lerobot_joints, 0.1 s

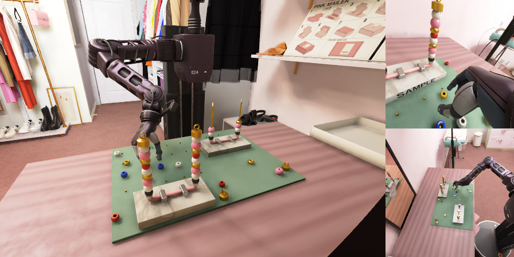R joints 92 66 -119 106 33 -61 137, 531 -351 62, 37 19 -91, 46 -89 0, 20, tips 12 17 104, 13 62 106, 5 36 62, -8 34 55, -18 33 50. Torso joints 661. Base. Camera 992 -435 370, -83 38 -41, 41 91 1
{"j1.pos": 91.5, "j2.pos": 66.0, "j3.pos": -119.3, "j4.pos": 105.8, "j5.pos": 33.1, "j6.pos": -60.9, "j7.pos": 136.8, "grip.pos": 25, "thumb_x.pos": 12.4, "thumb_y.pos": 16.5, "thumb_z.pos": 104.3, "index_x.pos": 13.0, "index_y.pos": 61.7, "index_z.pos": 105.7, "middle_x.pos": 5.1, "middle_y.pos": 36.4, "middle_z.pos": 62.2, "ring_x.pos": -8.0, "ring_y.pos": 34.1, "ring_z.pos": 55.3, "little_x.pos": -18.0, "little_y.pos": 32.7, "little_z.pos": 49.9, "t1.pos": 660.6, "forward.pos": 0.0, "left.pos": 0.0, "turn_left.pos": 0.0}

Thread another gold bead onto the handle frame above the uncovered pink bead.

{"j1.pos": 90.6, "j2.pos": 66.8, "j3.pos": -120.7, "j4.pos": 102.8, "j5.pos": 31.9, "j6.pos": -58.5, "j7.pos": 138.6, "grip.pos": 25, "thumb_x.pos": 12.3, "thumb_y.pos": 16.5, "thumb_z.pos": 104.3, "index_x.pos": 12.9, "index_y.pos": 61.4, "index_z.pos": 105.7, "middle_x.pos": 4.8, "middle_y.pos": 36.3, "middle_z.pos": 61.8, "ring_x.pos": -8.1, "ring_y.pos": 34.3, "ring_z.pos": 54.9, "little_x.pos": -17.9, "little_y.pos": 32.7, "little_z.pos": 50.0, "t1.pos": 661.3, "forward.pos": -0.1, "left.pos": 0.0, "turn_left.pos": 0.0}
